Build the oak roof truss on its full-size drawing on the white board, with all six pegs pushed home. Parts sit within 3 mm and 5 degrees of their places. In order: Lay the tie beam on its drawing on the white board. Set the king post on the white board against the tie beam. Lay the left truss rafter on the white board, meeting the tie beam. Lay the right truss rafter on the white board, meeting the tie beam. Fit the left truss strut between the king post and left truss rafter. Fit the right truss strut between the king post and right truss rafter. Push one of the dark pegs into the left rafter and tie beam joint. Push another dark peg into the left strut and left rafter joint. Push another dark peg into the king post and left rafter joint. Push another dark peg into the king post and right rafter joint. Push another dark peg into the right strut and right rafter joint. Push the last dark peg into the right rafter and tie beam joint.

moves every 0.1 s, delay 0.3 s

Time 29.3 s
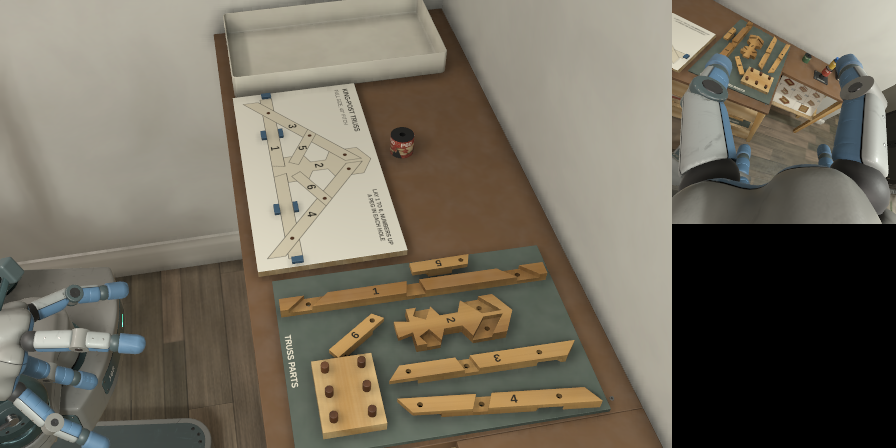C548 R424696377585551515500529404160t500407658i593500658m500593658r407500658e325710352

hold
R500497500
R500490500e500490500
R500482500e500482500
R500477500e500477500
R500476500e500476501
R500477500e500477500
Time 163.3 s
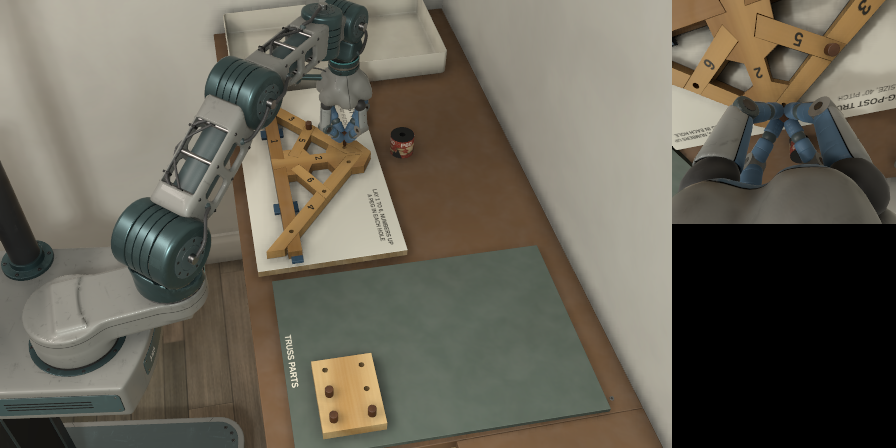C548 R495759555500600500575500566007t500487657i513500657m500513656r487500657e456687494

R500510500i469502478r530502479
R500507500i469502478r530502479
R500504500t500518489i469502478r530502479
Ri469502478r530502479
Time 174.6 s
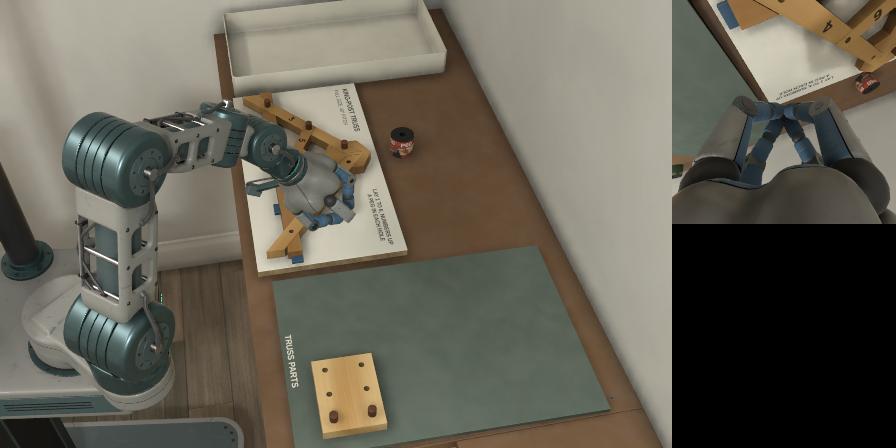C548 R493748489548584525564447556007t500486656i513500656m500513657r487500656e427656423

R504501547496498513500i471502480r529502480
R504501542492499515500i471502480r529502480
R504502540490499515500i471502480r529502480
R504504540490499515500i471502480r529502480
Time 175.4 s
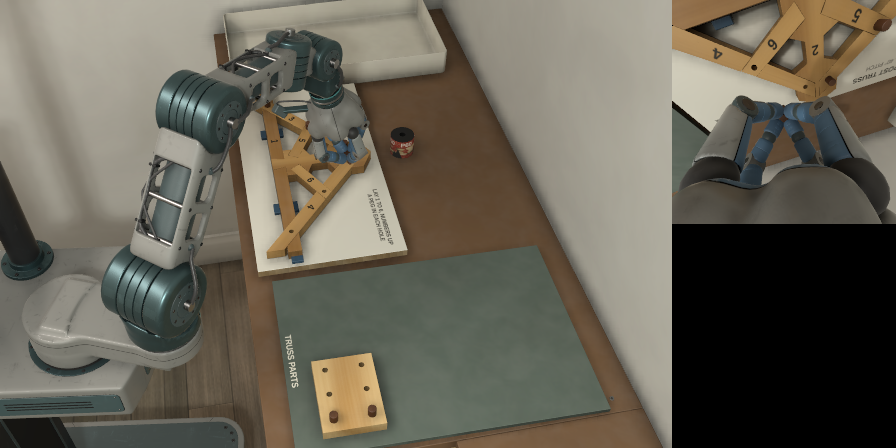C548 R496750530520596517574474562007t500486656i513500656m500513657r487500656e446667459

R503511513495500505500i471503480r529503480
R500511505498500502500i471503480r529503480
R500507500i471503480r529503480
R500505500i471503479m500469477r529503479
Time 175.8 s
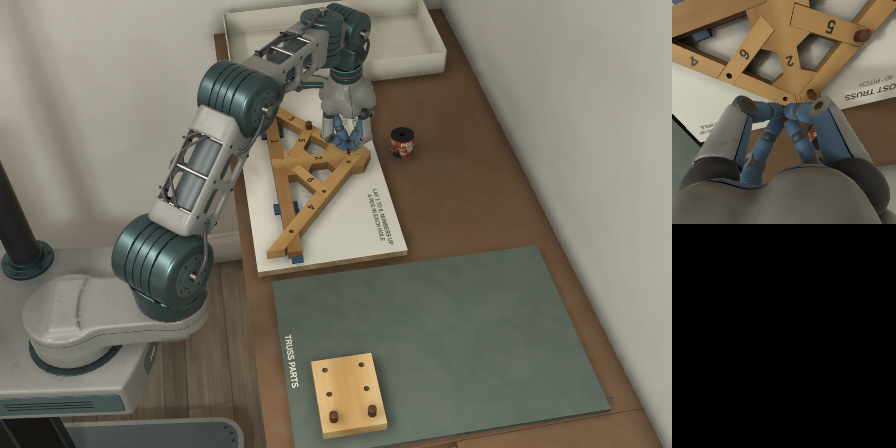C548 R497754544501600501577498564007t500486656i513500656m500513657r487500656e456680481

Ri471503479r529503479
R500501499i471503479r529503479
Ri471503479m500469478r529503480
R500501500i471503479r529503480
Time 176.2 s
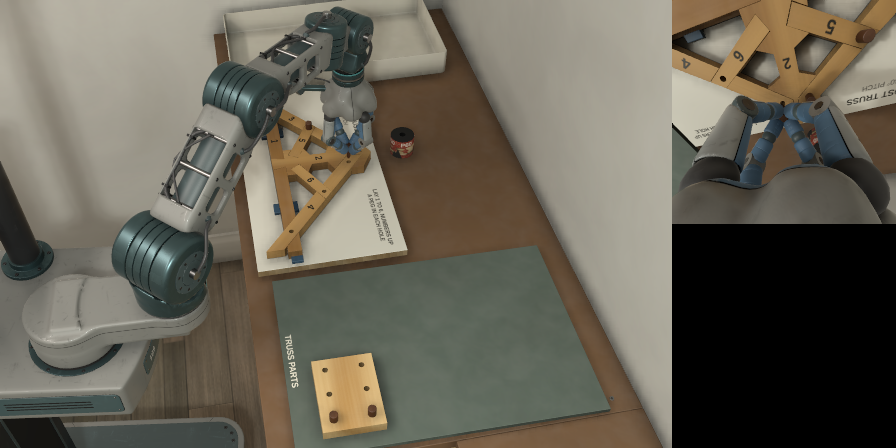C548 R497757544500600500577500564007t500486656i513500656m500512657r487500656e457682484

Ri471503479r529503480
Ri471503479r529503480
Ri471503479r529503480
Ri471503479r529503480
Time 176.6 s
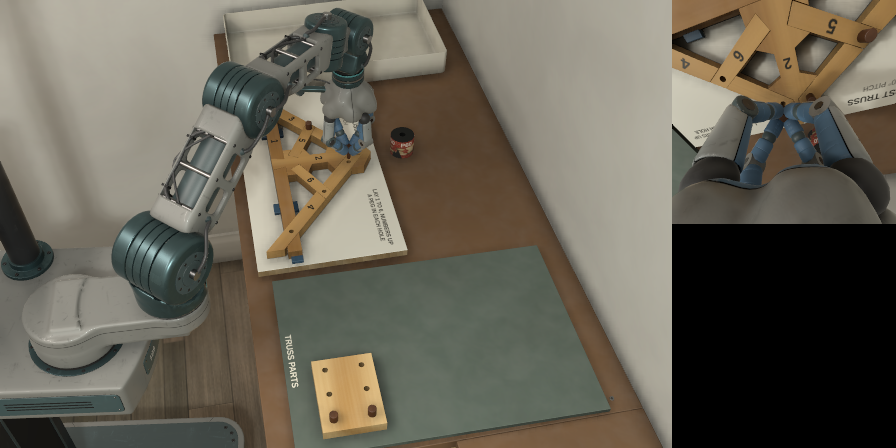C548 R497758544500600500577500564007t500486656i513500656m500512657r487500656e457682484

Ri471503479r529503480
R501501500i471503479r529503480
R501503499i471503479r529503480
R500505499i471503479r529503480
R499507500i471503479r529503480
R500508500i471503479r529503479
R500510500i470503479r529503479
R500511500i470503479r529503480
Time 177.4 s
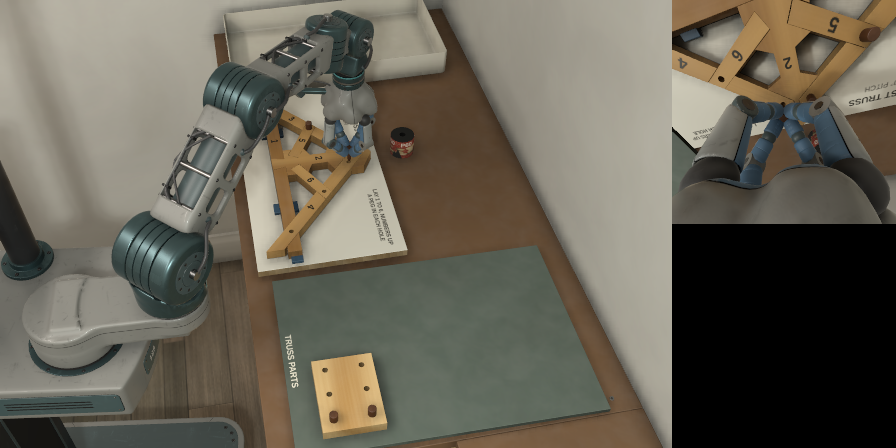C548 R497759544500600500577499564007t500486656i513500656m500512657r487500656e457683484

R500510500i470503479r529503480
R500507500t500516490i470503479m500469477r529503480
R500504500i470503479r529503479
R500502500i471503479r529503479
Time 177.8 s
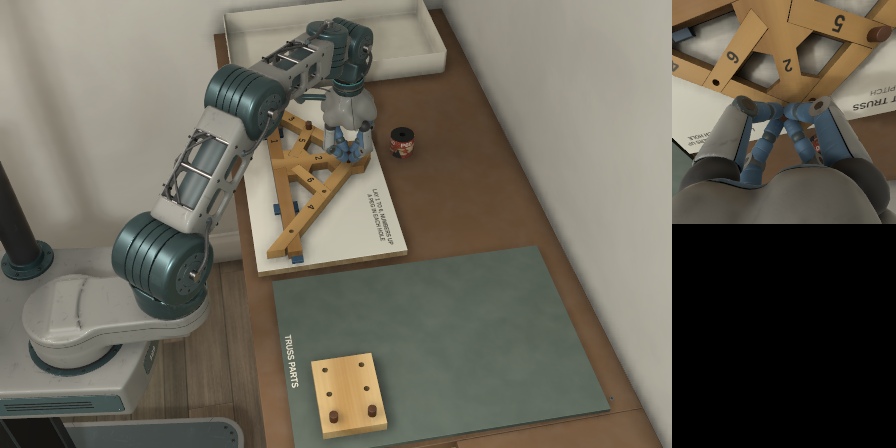C548 R497763544500600500577500564007t500486656i513500656m500512657r487500656e457684485

R500500500i471503479m500469478r529503480
Ri471503479r529503480
Rt500516491i470503479r529503480
Ri470503479r529503480
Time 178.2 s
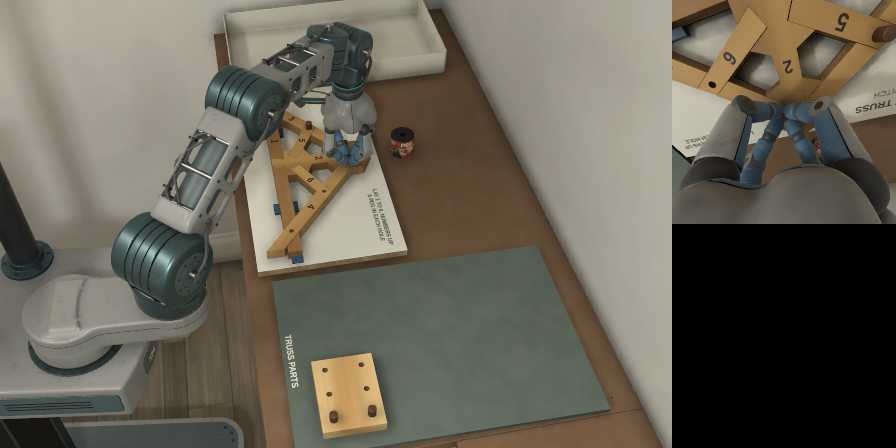C548 R497764544501600500577499564007t500486656i513500656m500512656r487500656e458684485

R500500500i470503479r529503480
Ri470503479r529503480
Rt500512493i477503485m500476484r523503485
Rt500504498i492501496m500491496r508501496
Rt500499500i501500500m500501500r499500500
Rt500497500i503500500m500503500r497500500
Rt500495500i505500500m500505500r495500500
Rt500488500i513500500m500514500r487500500
Rt500489501
Rt500493501m500509500r492500500
Ri503500501r497500501
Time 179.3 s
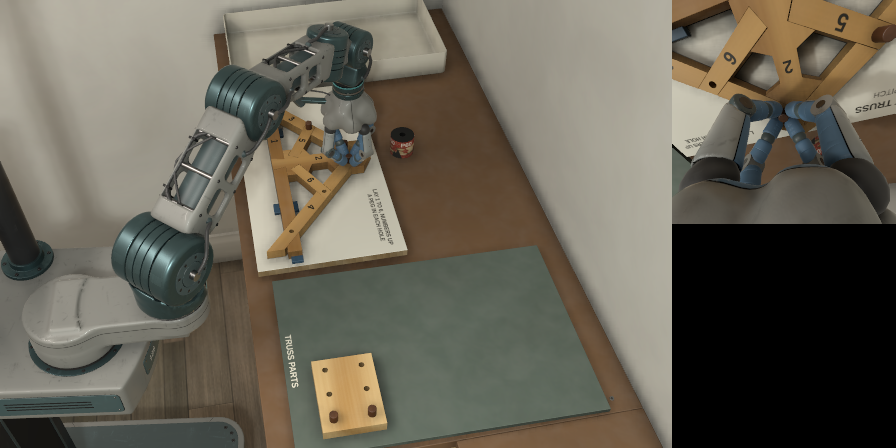C548 R497764544500600500577499564014t500483656i516500657m500515657r484500657e458684485

hold
hold
hold
R500490497e499499495
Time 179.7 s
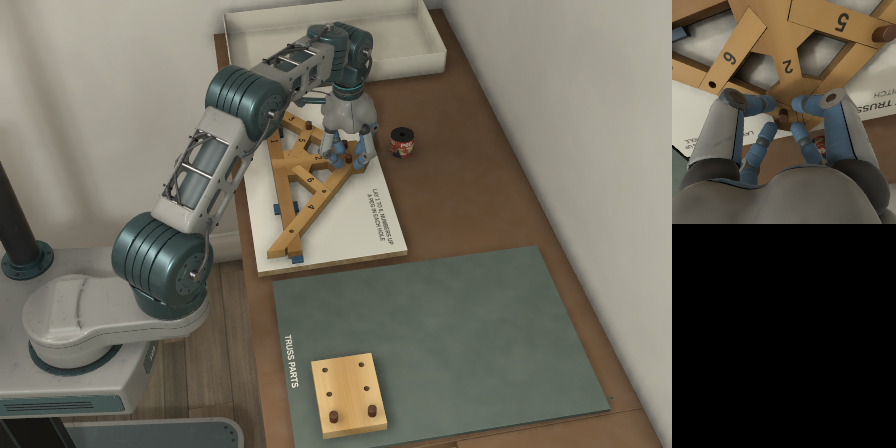C548 R497764544500600500577499564036t500473657i527500658m500527657r473500658e458684485

R500480493502500498500t500504500i494500499m500496500r506500499
R501477482506500494500
R501480471510500489500t500505501i495500500r505500500
R501484462512501486500t500501500i499500500m500499500r501500500
R500488459512500485500t500504498i494500498m500494498r506500498
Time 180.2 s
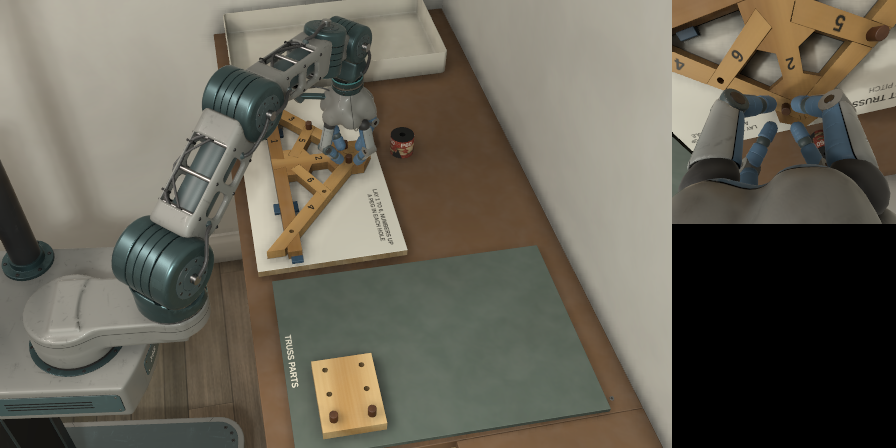C548 R497760543502600501577498564035t500473657i526500658m500527657r473500658e457683482

R500492459511500485500t500501499i499500500m500498500r501500500
R500495458510500484500t500501500
R500497456509501483500i502500501r498500501
R501498454507501484500
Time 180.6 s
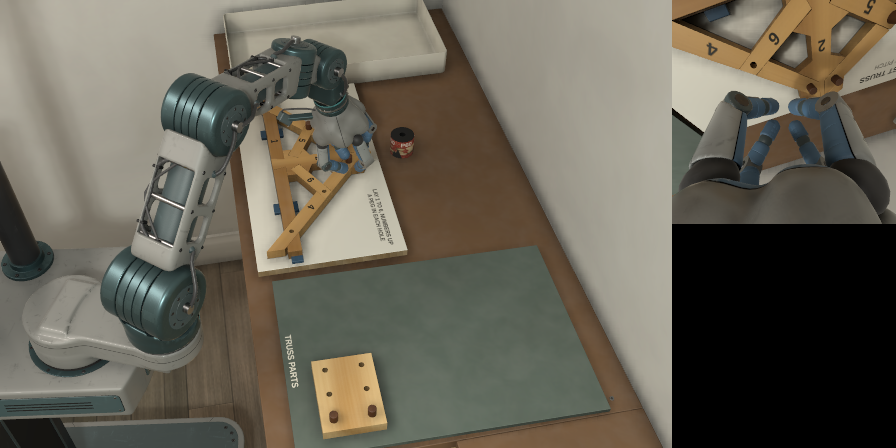C548 R498753527523595519573470561024t500478657i520500657m500522656r480500657e448669460

R502499450503501488500
R503499446498502493500
R503500444495502497500
R503500444494502498500
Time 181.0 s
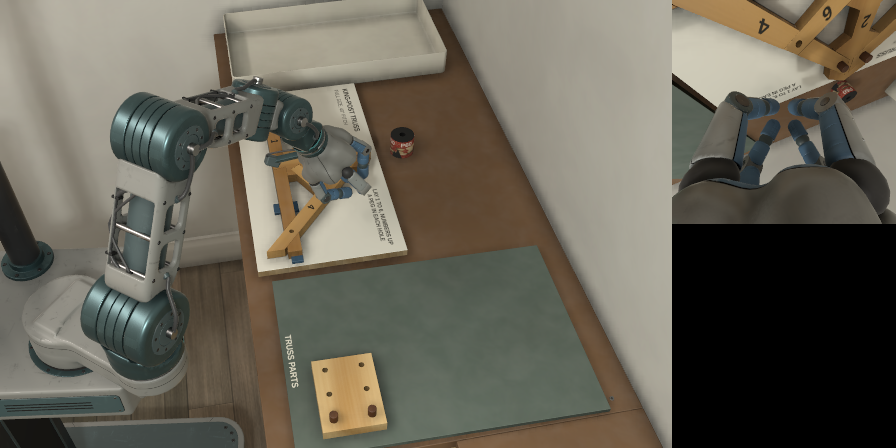C548 R498751511543586529565449556024t500478657i521500657m500522657r479500657e436661439

R503500444493503499500
R503500444493503499500
R504500444493503499500
R504500444492502499500
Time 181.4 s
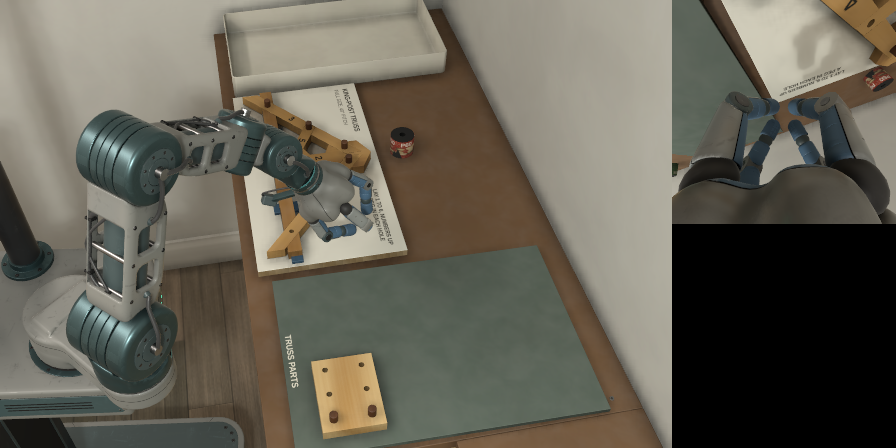C548 R500751488550583524562446557024t500479657i521500657m500522657r479500657e430657425

R504500444492502499500
R503501444493503500500
R503501444493503500500
R503501445492502501500
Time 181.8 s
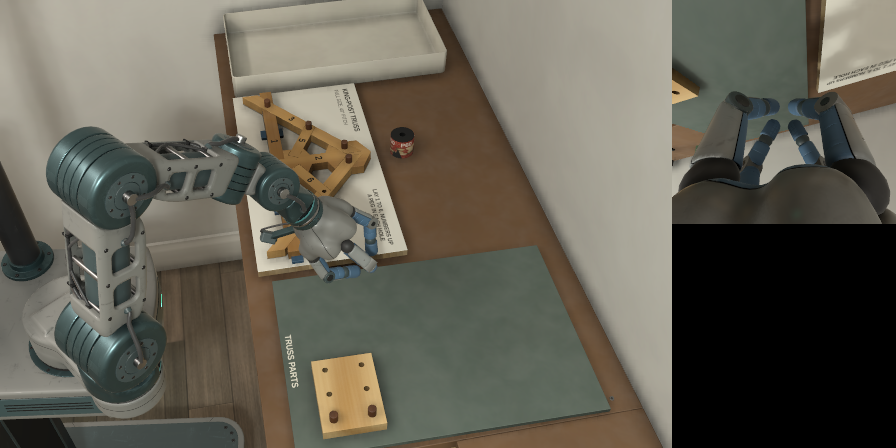C548 R501751460552584513563452561024t500479657i521500657m500522657r479500657e424655414

R504501447492502506500
R505502450494502512500
R505502455496502517500
R504502458497501519500
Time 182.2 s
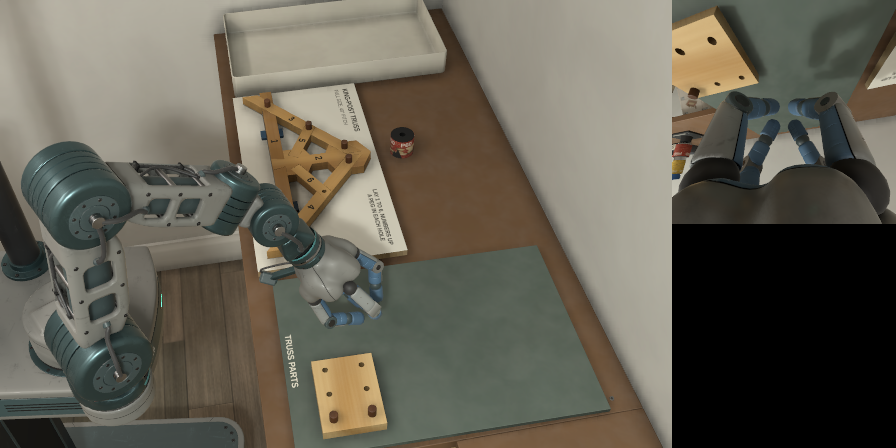C548 R502752437551586502566459563024t500479657i521500657m500522657r479500657e419654406

R504504460499501519500e524509493
R505506461500501519500
R504508463501500518500
R504509471502500516500
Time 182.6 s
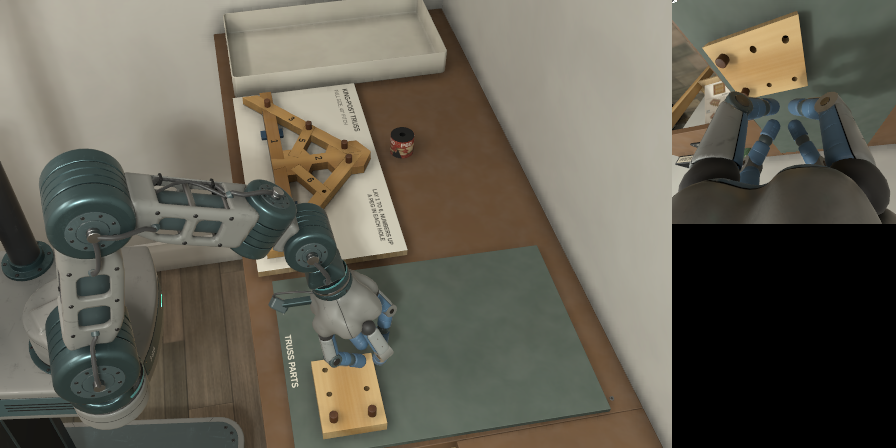C548 R503753418529596496574480564024t500479657i521500657m500522657r479500657e422655403

R503510482502500511500
R501509490502500507500
R500508497
R500506500
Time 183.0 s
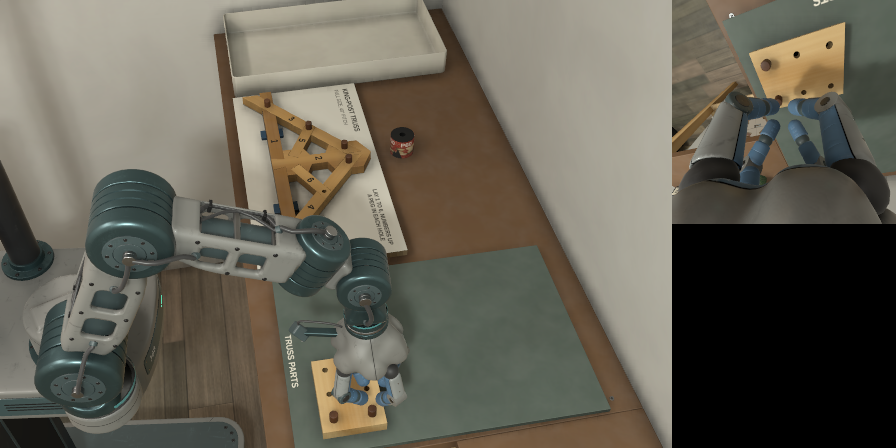C548 R504756404504600499578497563024t500479657i521500657m500522657r479500657e435660400

hold
hold
hold
R501503500500501501500
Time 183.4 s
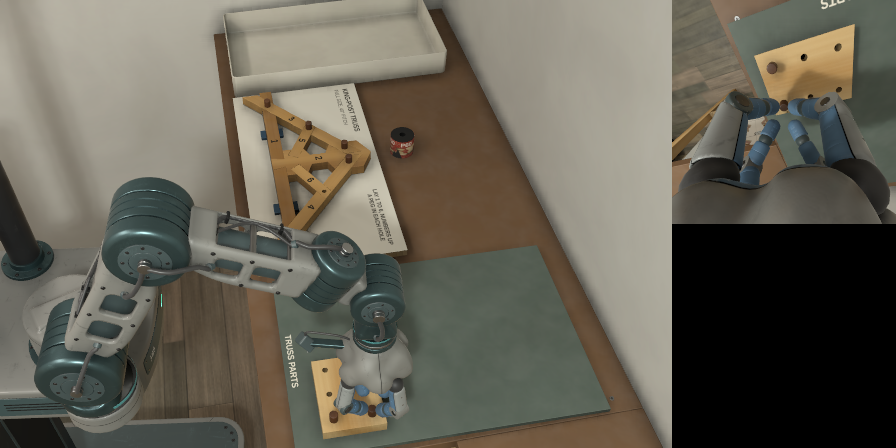C548 R504759402500600500577500563024t500479657i521500657m500522657r479500657e439662399

R501506500
R500510500
R499513500
R500512500
R501509500
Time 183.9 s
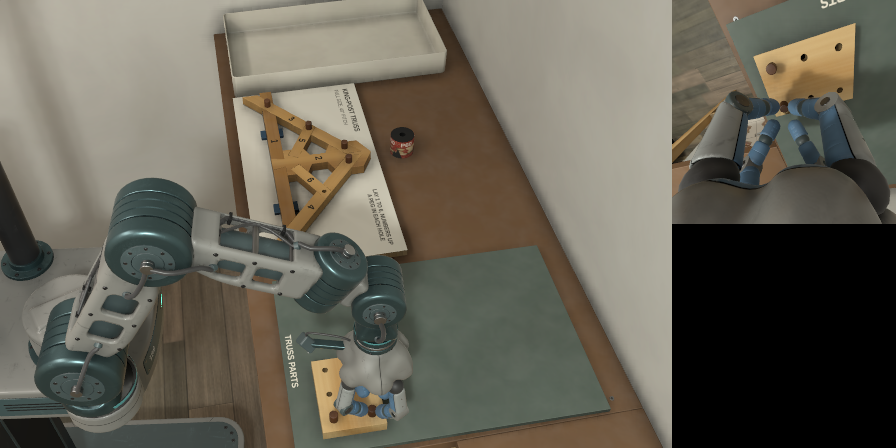C548 R505760402499600500578500562024t500479657i521500657m500522657r479500657e441663399

R500506500t500503499i495500498m500496498r505500498
R500503500t500502500i498500500m500498500r502500500
R500501500t500503499i494500498m500495498r506500498
Rt500507497i489500495m500489495r511500495
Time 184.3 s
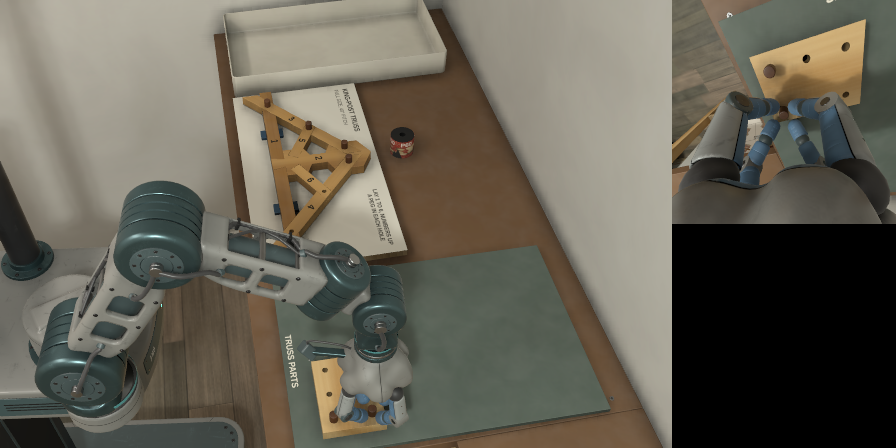C548 R505765402499600500578500562024t500479657i521500657m500522657r479500657e443664399

Rt500501500i498500500m500499500r501500500
Rt500506498i491500496m500492497r509500496
Rt500511494i481500489m500484491r518500489
Rt500517489i473500482m500475483r526500482
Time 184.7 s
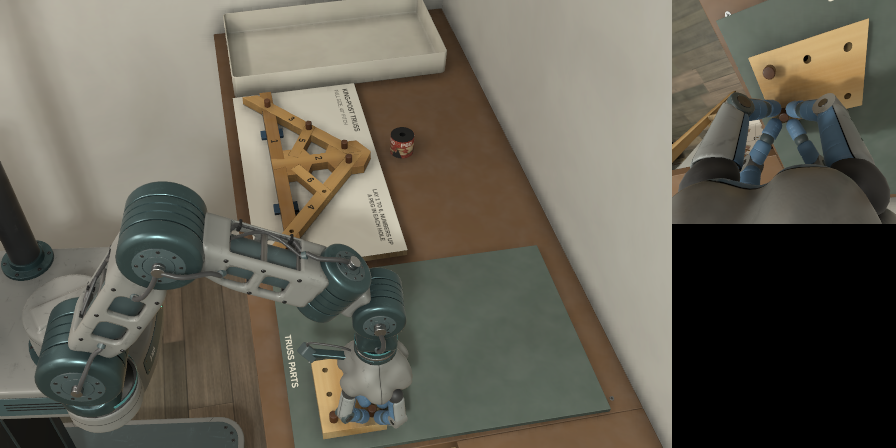C548 R505766402499600500578500563015t500482656i516500656m500517655r484500655e443664399

Rt500515491m500477485r525500483
R500499500i475500483
R500497500r524500484
R500493500
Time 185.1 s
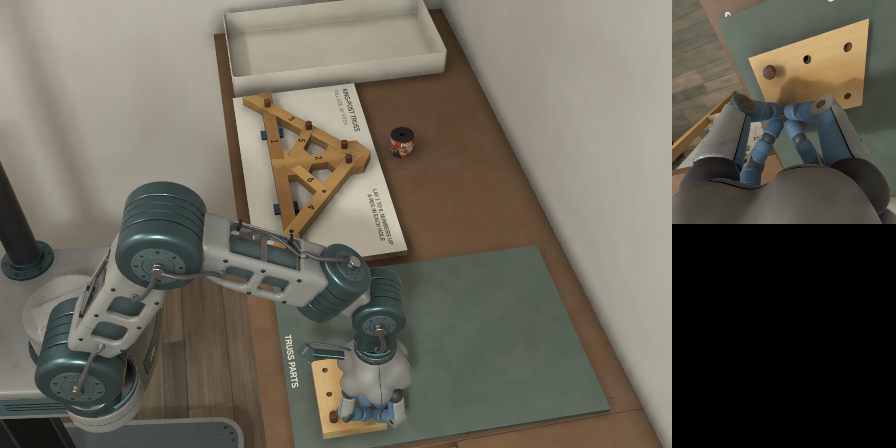C548 R504766402499600500578500562008t500486654i513500655m500513654r486500654e443664399

R500489500
R500487500
R500486500
R500488500
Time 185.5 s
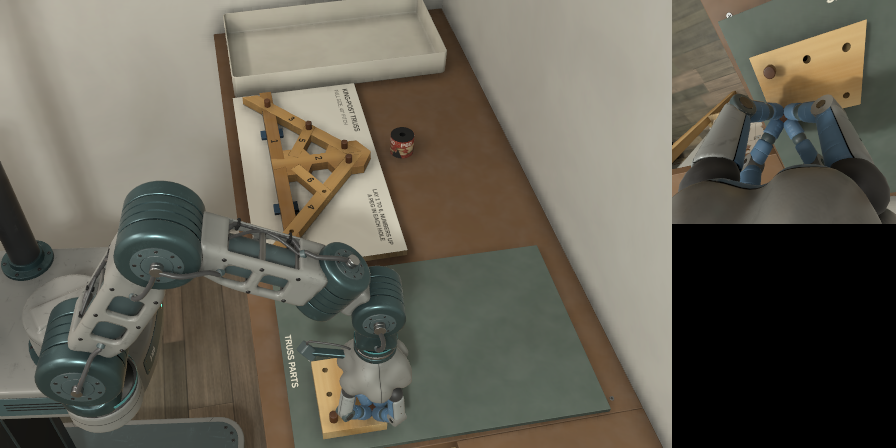C548 R504765402500600500578500562008t500486654i513500655m500513654r487500654e442664399

R500491500
hold
hold
hold
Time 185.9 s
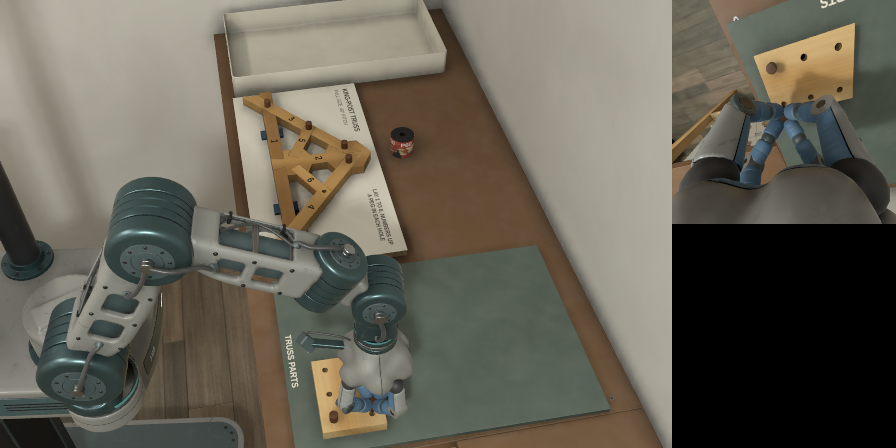C548 R504759402500600500578500562008t500486654i513500655m500513654r487500654e440662399

R499491503499500498500
R498482508499500496500
R495480519498500491500
R494484528497500486500
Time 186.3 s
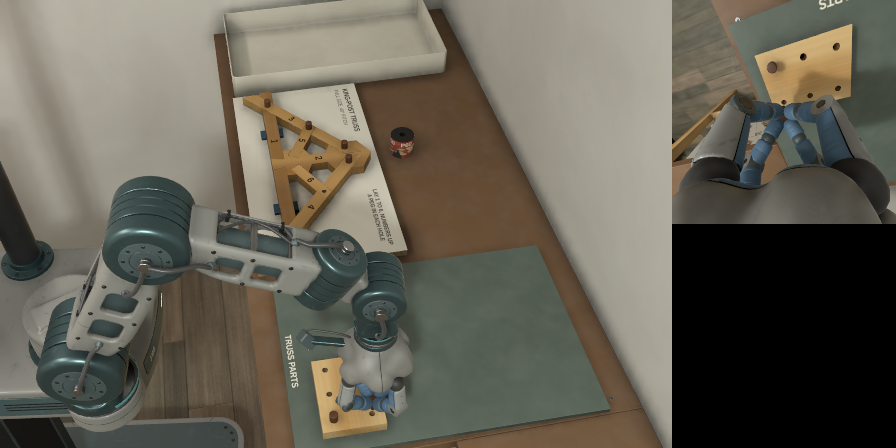C548 R505758402499600500578500562008t500486654i513500655m500513654r487500654e440662399

R492488534498499483500
R491492537499499482500
R492495538500499481500
R492497539502499481500
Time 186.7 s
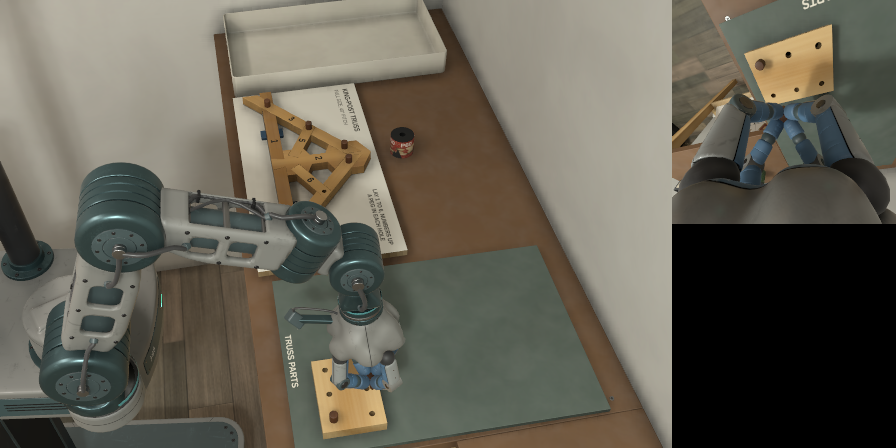C548 R503751409512599497578492563008t500486654i513500655m500513654r487500654e430657401

R491498541504499482500
R490498545505499485500
R491499549506498491500
R491500552507497496500
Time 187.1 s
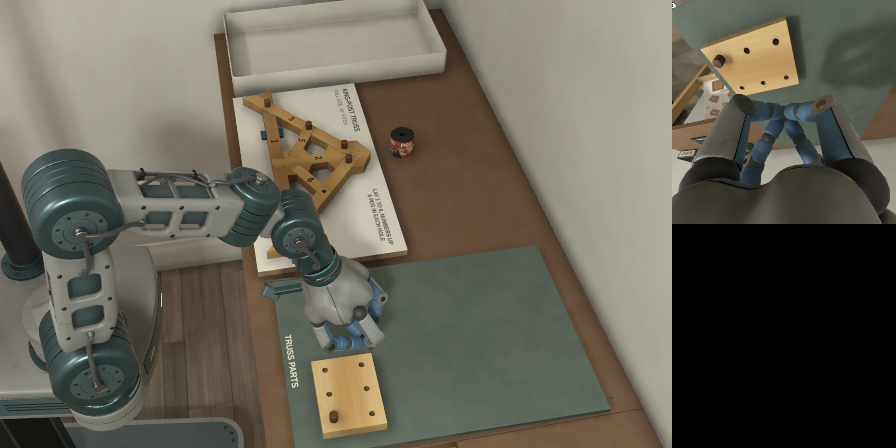C548 R501749423536593497573475564008t500486654i513500655m500513654r487500654e417654402

R491500553507497500500
R491500554507497501500
R491500554508497502500
R491500553508498502500
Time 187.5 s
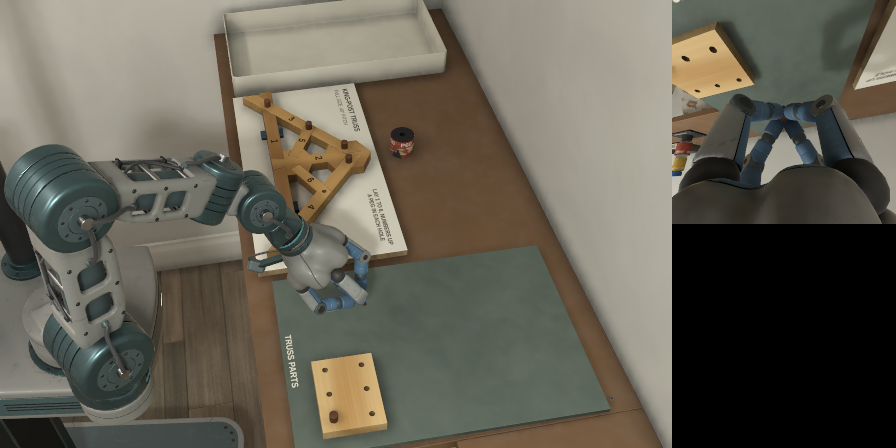C548 R497748445552585506565456562008t500486654i513500655m500513654r487500654e416654405

R491500553507498502500
R491501553506497502500e510506524
R491501553505497505500
R491500551503498509500
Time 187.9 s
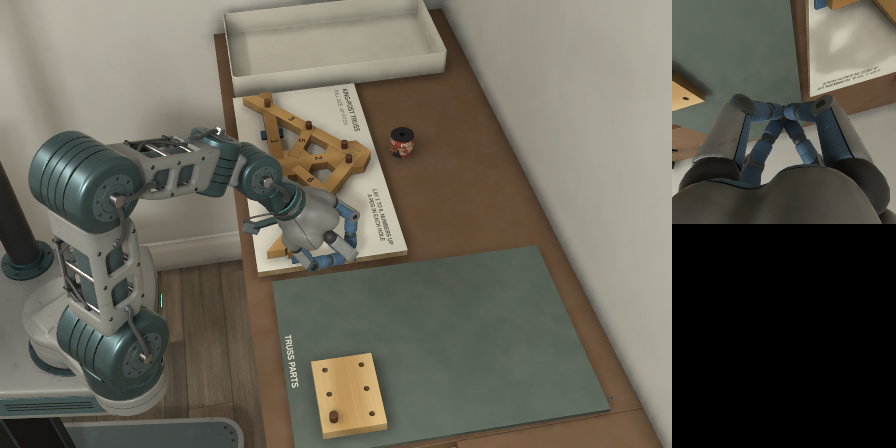C548 R493748468550585517564451559008t500486654i513500655m500513654r487500654e421654412

R493501548499498513500
R495502543495498515500
R495502539493499516500t500513493
R496504539492499517500
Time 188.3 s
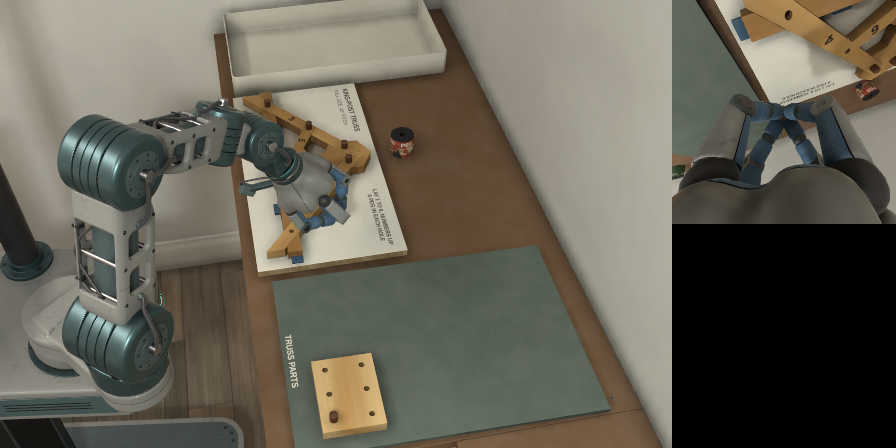C548 R490748488545586523565450558008t500486654i513500655m500513654r487500654e427656424

R496506539490499516500
R496508537490499515500
R495510531491500513500
R497512523492500510500
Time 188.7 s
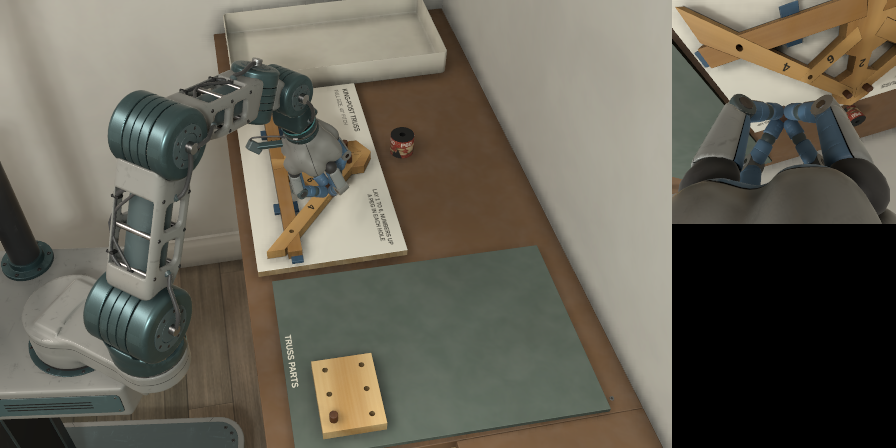C548 R487749509521597516573474563008t500486654i513500655m500513654r487500654e438661441

R499512513495500505500
R499511506498500502500
R499508500
R500505500
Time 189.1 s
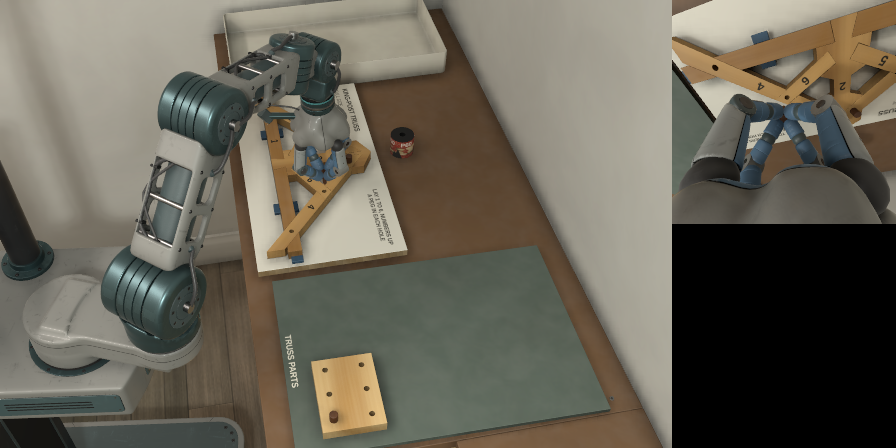C548 R485753521503600503576495565008t500486654i513500655m500513654r487500654e448669460

R500503500
R500502500
hold
hold
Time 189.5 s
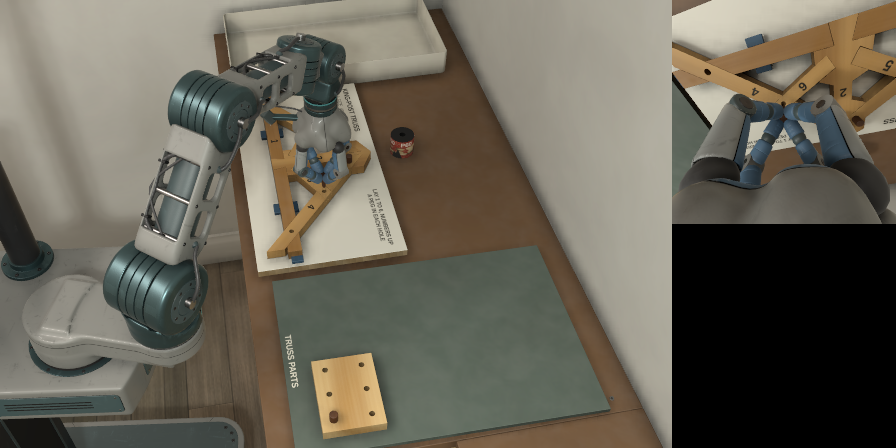C548 R484757523500600500576500565008t500486654i513500655m500513654r487500654e449671463

hold
R500503499
R500505499
R500507500i474500482
R500507500
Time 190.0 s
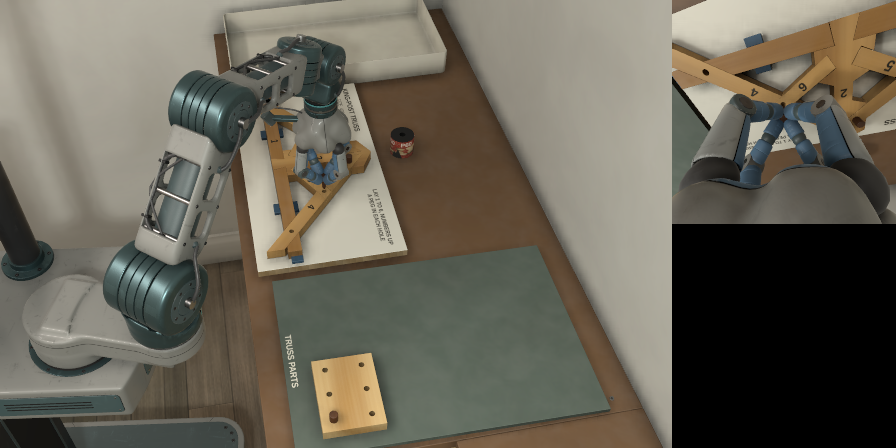C548 R484758523500600500576500565008t500486654i513500655m500513654r487500654e449671464

R500509500
R500510500
R500510500
R500509499
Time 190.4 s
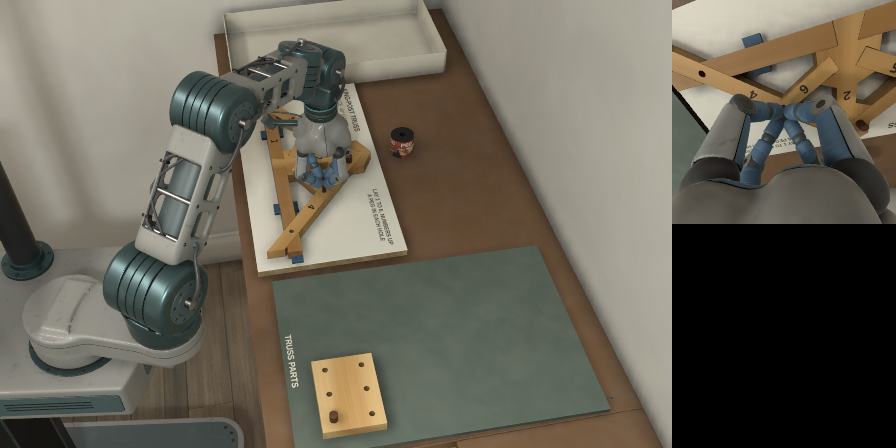C548 R484760523500600500576500565008t500486654i513500655m500513654r487500654e450672464

R500506499
R500503500
hold
R500501500
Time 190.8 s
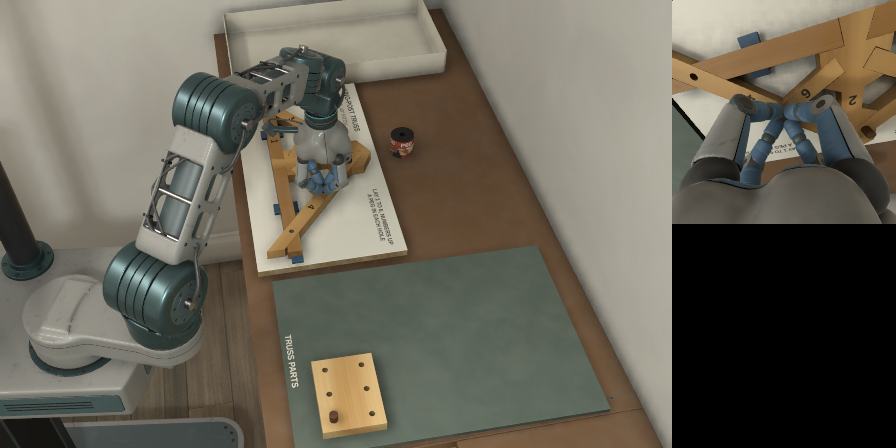C548 R484764523500600500576500565008t500486654i513500655m500513654r487500654e450673465

hold
hold
Rt500507497i486500492m500489494r513500493
Rt500499500i500500501m500499500r499500500
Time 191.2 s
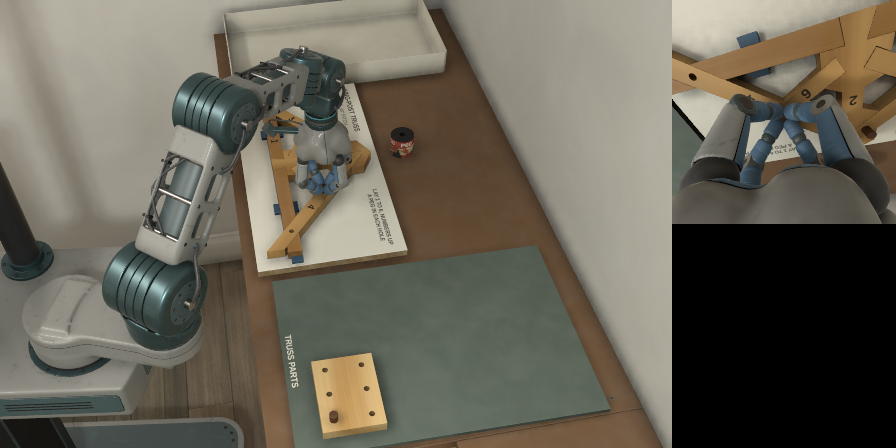C548 R484764523500600500576500565008t500486654i513500655m500513654r487500654e450673465

Rt500498500i502500500m500502500r498500500
Rt500496500i504500500m500504500r496500500
Rt500491501i510500500m500510501r491500501
Rt500488502i513500501m500513502r488500502
Rt500491502i511500502m500510503r490500502
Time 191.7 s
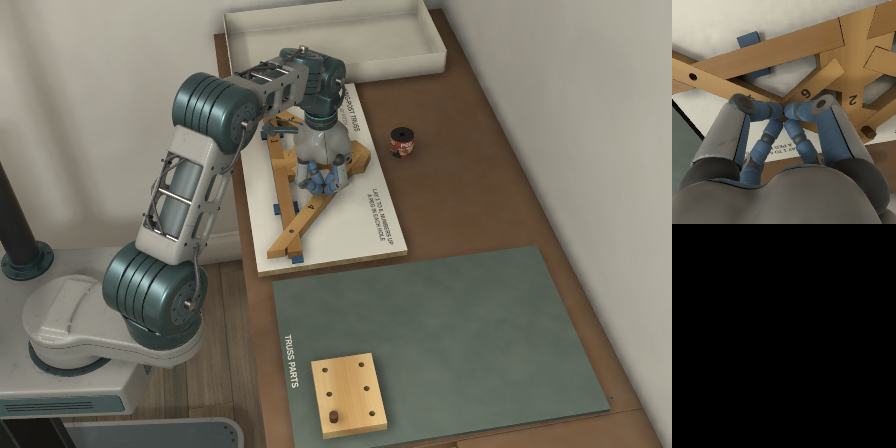C548 R484764523500600500576500565010t500485655i514500655m500514654r485500655e450673465

Rt500494502i506500502m500506502
Rm500503501
Rt500497502i502500501m500502501r499500501
Rt500497502
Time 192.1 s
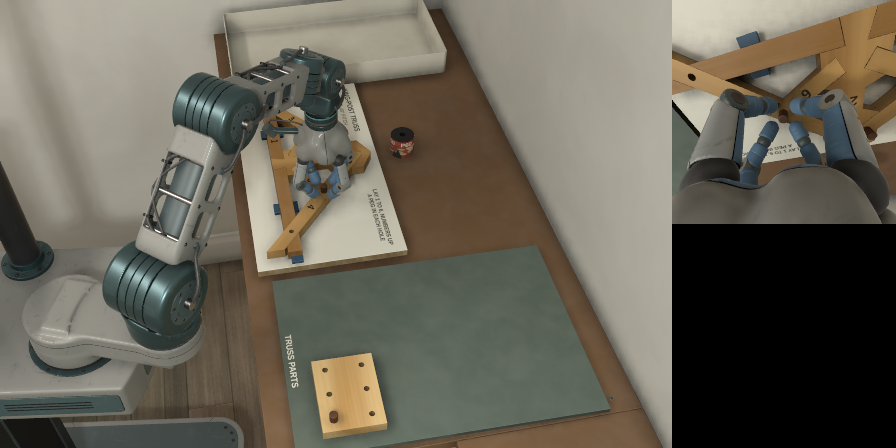C548 R484765523500600500576500565032t500474656i526500656m500525656r474500656e450673465

Rt500497501i502500501
Rt500496501
R500499499
R500491498
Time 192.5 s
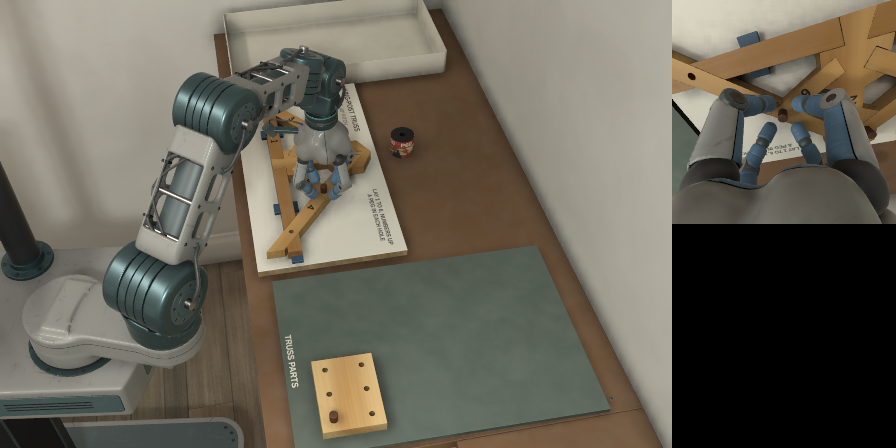C548 R484764523500600500576500565036t500473657i528500657m500528657r472500657e450673465

R500482495501500498500t500505500i494500500m500495500r505500500
R500477485505500494500t500507499
R500478473509500489500t500507499m500495500r505500500
R500483464511500486500t500503499i496500499m500497499r503500499
